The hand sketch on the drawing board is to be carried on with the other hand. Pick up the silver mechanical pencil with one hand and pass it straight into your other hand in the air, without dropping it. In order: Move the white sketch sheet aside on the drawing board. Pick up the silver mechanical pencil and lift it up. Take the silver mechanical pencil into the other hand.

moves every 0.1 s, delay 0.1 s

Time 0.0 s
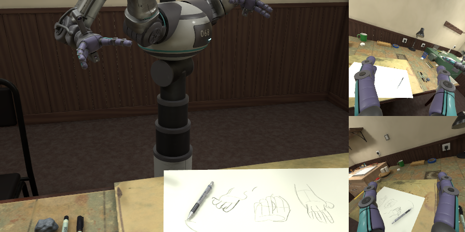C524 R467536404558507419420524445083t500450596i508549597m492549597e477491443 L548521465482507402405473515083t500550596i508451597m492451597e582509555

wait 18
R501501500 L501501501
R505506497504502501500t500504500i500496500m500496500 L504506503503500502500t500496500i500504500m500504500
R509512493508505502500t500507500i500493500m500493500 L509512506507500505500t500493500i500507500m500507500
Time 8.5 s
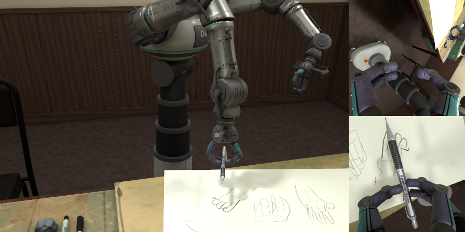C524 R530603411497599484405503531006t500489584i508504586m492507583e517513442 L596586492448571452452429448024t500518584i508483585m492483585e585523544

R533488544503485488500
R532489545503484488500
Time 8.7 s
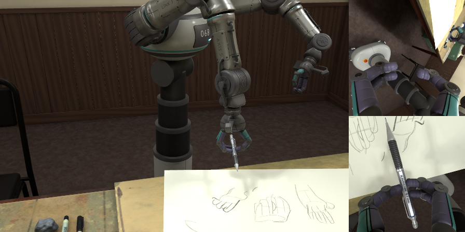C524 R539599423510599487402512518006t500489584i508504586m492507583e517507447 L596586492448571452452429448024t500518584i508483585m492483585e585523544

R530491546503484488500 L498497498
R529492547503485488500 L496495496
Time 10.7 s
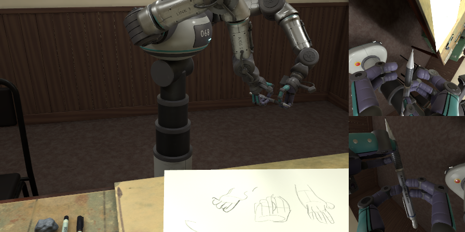C524 R574595489556578526432562460006t500489584i508504586m492507583e529512461 L582595479448571453452430448024t500518584i508483585m492483585e583527534

Lt500498500i500502500m500502500
L499499499499501499500t500495500i500505500m500505500
L499499499498502498500
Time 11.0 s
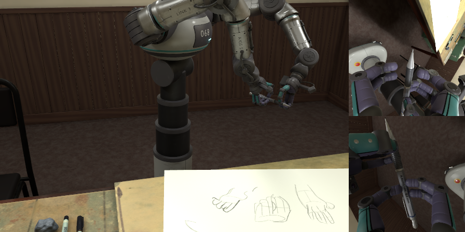C524 R574595489556578526432562460006t500489584i508504586m492507583e529512461 L582595479448571453451430448022t500517584i508484585m492484585e583527534

Lt500496500i500505500m500505500
Lt500497500i500505500m500505500
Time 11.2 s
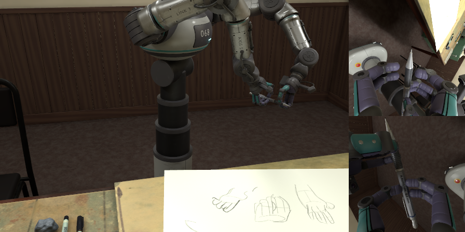C524 R574595489556578526432562460006t500489584i508504586m492507583e529512461 L582595479448571453450430450017t500515584i508486585m492486585e583527534

Li500505500m500505500
Lt500497500i500505500m500505500
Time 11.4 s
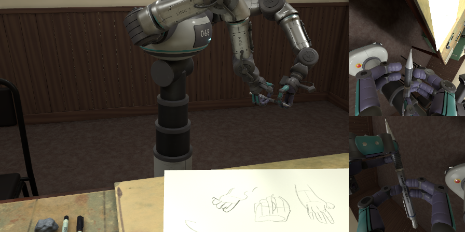C524 R574595489556578526432562460006t500489584i508504586m492507583e529512461 L581595479448571452449430450012t500513584i508489585m492489585e583527534

Lt500497500i500505500m500505500
Lt500496500i500505500m500505500
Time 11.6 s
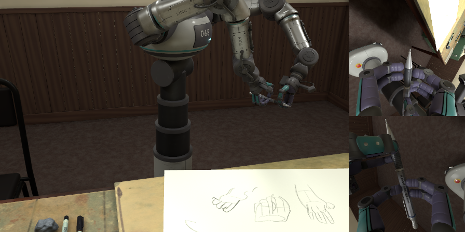C524 R574595489556578526432562460006t500489584i508504586m492507583e529512461 L581595479448571452449430450008t500511585i508492585m492492585e583527534

Lt500501499i500500499m500503500
Lt500498497i500502498m500502498
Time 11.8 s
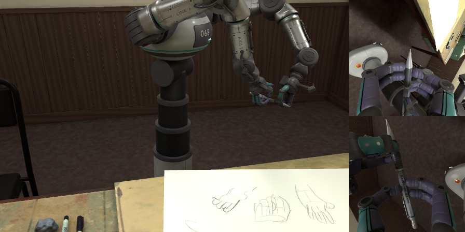C524 R574595489556578526432562460005t500489584i508504586m492507583e529512461 L582595479448571452449430450006t500511585i508493585m492494585e583527534

Lt500495495i500504497m500503497
Lt500492495i500505497m500504496
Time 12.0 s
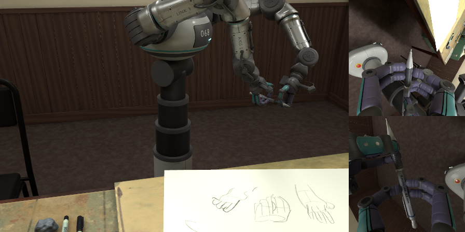C524 R574595489556578526432562460005t500489584i508504585m492507583e529512461 L582595479448571452449430450006t500511584i508493584m492494585e583527534

Rm500498500 Li500504498m500504497
Lt500493497i500505498m500505498
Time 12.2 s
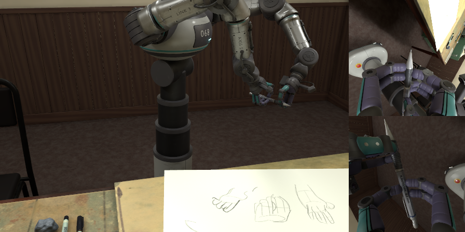C524 R574595489556578526432562460006t500489584i508504585m492507583e529512461 L581595479448571452449430450005t500511583i508494584m492494584e583527534

hold
hold
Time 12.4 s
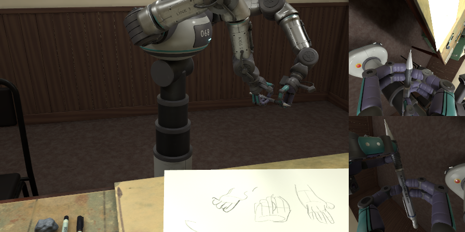C524 R574595489556578526432562460006t500489584i508504585m492507584e529512461 L581595479448571452449430450005t500510583i508494584m492494584e583527534

Rt500503498i500496497m500499499 Lm500505497
Rt500499500i500499500m500500499
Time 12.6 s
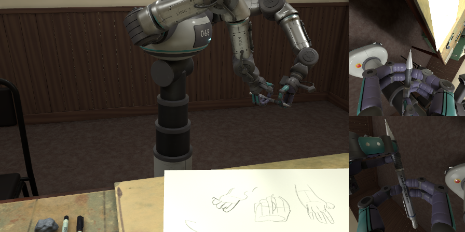C524 R574595489556578526432562460005t500489584i508504585m492507584e529512461 L581595479448571452449430450005t500510584i508494584m492494585e583527534

Ri500501500m500501500
Rt500499500m500501500
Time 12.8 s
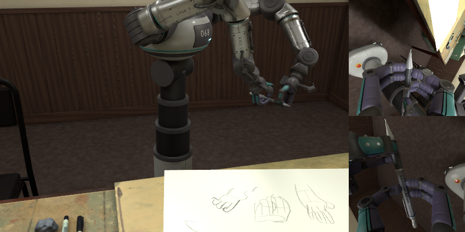C524 R574595489556578526432562460007t500488584i508504586m492508583e529512461 L582595479448571452449430450005t500510584i508494584m492494584e583527534

Rt500499500i500502500m500502501
Rt500499500m500502500
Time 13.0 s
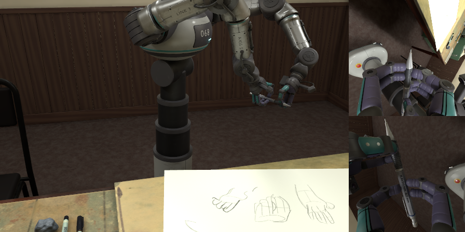C524 R574595489556578526432562460008t500487584i508505586m492508584e529512461 L582595479448571452449430450005t500510584i508494584m492494584e583527534

Rt500495500i500505500m500505500
Rt500493500i500511499m500509500
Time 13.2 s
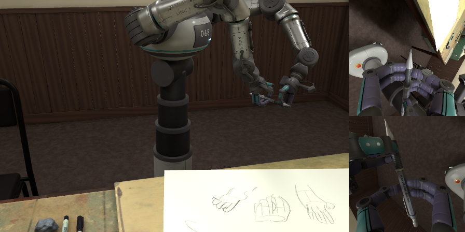C524 R574595489556578526432562460010t500487584i508506586m492509584e529512461 L582595479448571452449430450005t500510584i508494584m492494584e583527534

Rt500493500i500513499m500509501
Rt500496500i500510499
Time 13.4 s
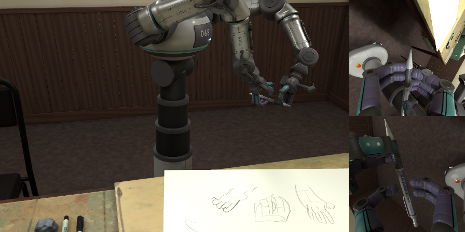C524 R574595489556578526432562460022t500481584i508514585m492516584e529512461 L582595479448571452449430450005t500510584i508494584m492494584e583527534

Rt500499500
Ri500502500
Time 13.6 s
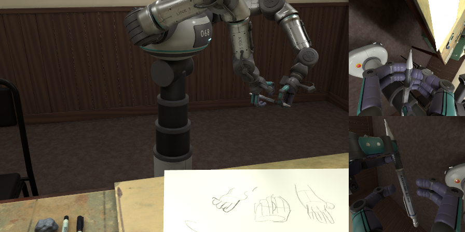C524 R574595489556578526432562460027t500480584i508518585m492518585e529512461 L582595479448571452449430450005t500510584i508494584m492494584e583527534

hold
hold
R498497499
